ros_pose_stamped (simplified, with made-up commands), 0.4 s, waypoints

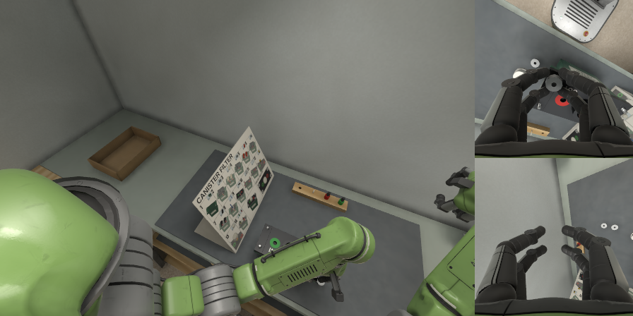R 588 -305 1218, 63 -13 -77, -75 16 -64, 25, tips 18 -20 147, 18 20 146, -18 20 147, -18 -20 147. L 358 -92 959, -1 0 -100, -43 90 1, 13, tips 19 14 147, 18 -15 147, -18 -15 146, -18 15 147. Base. Camera 103 35 1650, 60 31 -74, 46 -89 0
right_pose: {position: {x: 0.5880, y: -0.3053, z: 1.2183}, orientation: {x: -0.592, y: 0.730, z: -0.264, w: 0.217}}
right_gripper: {position: 0.0247}
right_thumb: {thumb_x: 0.0184, thumb_y: -0.0203, thumb_z: 0.1465}
right_index: {index_x: 0.0184, index_y: 0.0204, index_z: 0.1465}
right_middle: {middle_x: -0.0184, middle_y: 0.0205, middle_z: 0.1470}
right_ring: {ring_x: -0.0184, ring_y: -0.0204, ring_z: 0.1465}
left_pose: {position: {x: 0.3578, y: -0.0922, z: 0.9592}, orientation: {x: 0.219, y: -0.976, z: -0.002, w: 0.002}}
left_gripper: {position: 0.0131}
left_thumb: {thumb_x: 0.0188, thumb_y: 0.0145, thumb_z: 0.1467}
left_index: {index_x: 0.0184, index_y: -0.0146, index_z: 0.1465}
left_middle: {middle_x: -0.0184, middle_y: -0.0145, middle_z: 0.1465}
left_ring: {ring_x: -0.0184, ring_y: 0.0145, ring_z: 0.1468}
base: {forward: 0.0000, left: 0.0000, turn_left: 0.000}

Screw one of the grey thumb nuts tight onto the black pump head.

right_pose: {position: {x: 0.5882, y: -0.3055, z: 1.2180}, orientation: {x: -0.592, y: 0.729, z: -0.265, w: 0.216}}
right_gripper: {position: 0.0257}
right_index: {index_x: 0.0184, index_y: 0.0203, index_z: 0.1465}
right_middle: {middle_x: -0.0184, middle_y: 0.0206, middle_z: 0.1469}
right_ring: {ring_x: -0.0184, ring_y: -0.0202, ring_z: 0.1467}
left_pose: {position: {x: 0.3584, y: -0.0924, z: 0.9594}, orientation: {x: 0.620, y: -0.785, z: -0.003, w: 0.004}}
left_gripper: {position: 0.0132}
left_thumb: {thumb_x: 0.0188, thumb_y: 0.0147, thumb_z: 0.1466}
left_index: {index_x: 0.0184, index_y: -0.0147, index_z: 0.1465}
left_middle: {middle_x: -0.0184, middle_y: -0.0144, middle_z: 0.1465}
left_ring: {ring_x: -0.0184, ring_y: 0.0143, ring_z: 0.1469}
base: {forward: 0.0001, left: 0.0000, turn_left: 0.000}
